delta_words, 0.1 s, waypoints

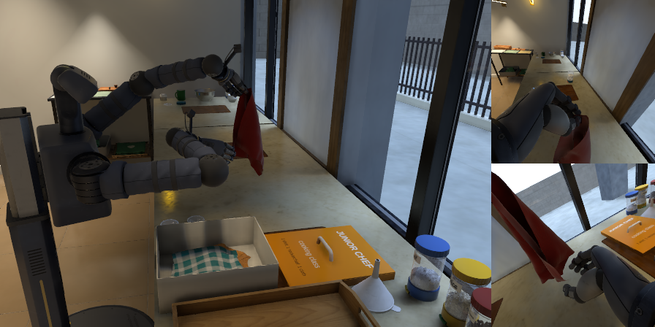R -70 475 1392, 38 50 78, 90 0 -43, 34, tips 15 23 124, 21 71 125, 4 72 125, -13 72 122, -28 74 109. L 1 250 1467, 65 70 30, 26 17 -95, 0, tips 15 -33 123, 22 -46 124, 4 -45 125, -13 -47 122, -28 -48 110. Base. Camera 707, 1 35 94, 100 -1 0

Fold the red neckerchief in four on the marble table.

R right 5 down 9 away 23 tipaway 0 close 4t500502500i500499500m500499500r500497500l500497500 L left 1 tipaway 0t502490497i499507497m500501498r500500500l500500500 B500500500
